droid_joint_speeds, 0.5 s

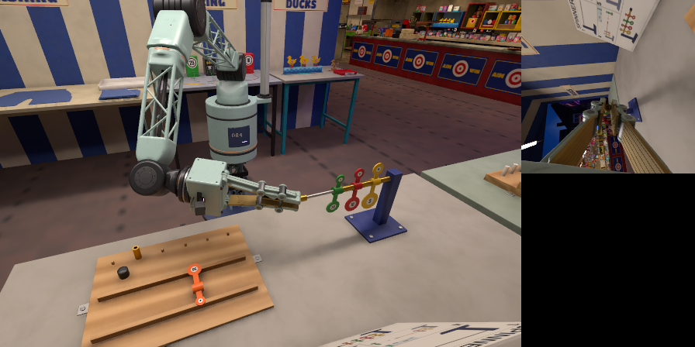R joints 28 65 79 85 86 -40, 997 -130 162, 44 89 -11, -26 1 -97, 14. Torso joints 143. Camera 1449 -385 547, -80 31 -52, 36 93 1

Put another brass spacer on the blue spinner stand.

[-0.03, -0.02, 0.05, 0.03, -0.02, -0.03, 1.00, 0.000]
